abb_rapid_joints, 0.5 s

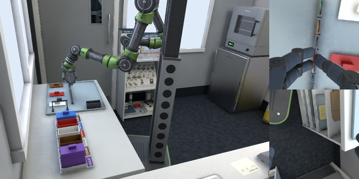R joints -12 -40 135 0 -112 -9, 225 -175 128, 35 18 -92, 87 31 39, 126, tips 0 -75 146, 12 74 147, -12 74 147. L joints -14 9 93 -20 -72 -144, 555 131 119, -6 -3 -100, 94 34 -7, 0, tips 0 6 145, 12 -7 146, -12 -7 146. Torso joints 758. Base. Camera 136 1503 746, -2 -90 -43, -100 -1 7
T_ROB_R: MoveAbsJ [-12.1,-40.4,135.3,0.3,-112.0,-8.8], vmax, fine, tool0;
T_ROB_R: g_MoveTo 126.1;
T_ROB_R: Set_thumb [0.0,-74.9,145.6];
T_ROB_R: Set_index [11.5,73.7,146.7];
T_ROB_R: Set_middle [-11.5,73.7,146.7];
T_ROB_L: MoveAbsJ [-14.4,8.5,93.3,-20.4,-71.8,-144.3], vmax, fine, tool0;
T_ROB_L: g_MoveTo 0.0;
T_ROB_L: Set_thumb [0.0,6.1,144.8];
T_ROB_L: Set_index [11.5,-6.6,146.0];
T_ROB_L: Set_middle [-11.5,-6.6,146.1];
Set_torso [757.6];
Set_base [0.0,0.0,0.0];

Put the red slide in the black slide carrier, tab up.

T_ROB_R: MoveAbsJ [-12.2,-40.5,135.4,0.3,-112.0,-8.7], vmax, fine, tool0;
T_ROB_R: Set_index [11.5,73.6,146.8];
T_ROB_R: Set_middle [-11.5,73.6,146.8];
T_ROB_L: MoveAbsJ [-14.4,-2.9,116.7,-23.3,-85.1,-151.2], vmax, fine, tool0;
T_ROB_L: g_MoveTo 0.4;
T_ROB_L: Set_thumb [0.0,-9.0,137.5];
T_ROB_L: Set_index [11.5,5.1,140.3];
T_ROB_L: Set_middle [-11.5,5.1,140.5];
Set_base [0.2,-0.2,0.0];
